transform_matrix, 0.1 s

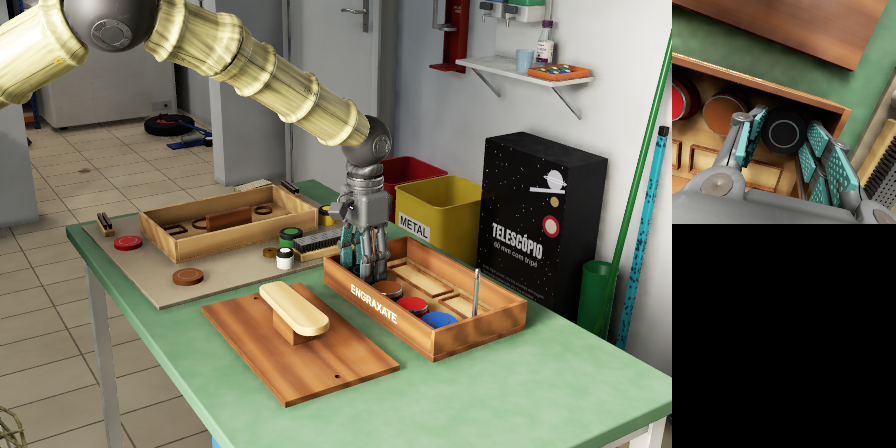R 856 -398 43, -1 -1 -100, -13 99 -1, 53. Camera 291 -1533 633, 38 85 -37, 91 -41 0
matrix: -0.991 -0.131 -0.007 0.856 -0.131 0.991 -0.007 -0.398 0.008 -0.005 -1.000 0.043; gripper: 0.053

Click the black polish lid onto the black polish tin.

matrix: -0.991 -0.132 -0.012 0.856 -0.132 0.991 -0.005 -0.398 0.013 -0.003 -1.000 0.031; gripper: 0.043
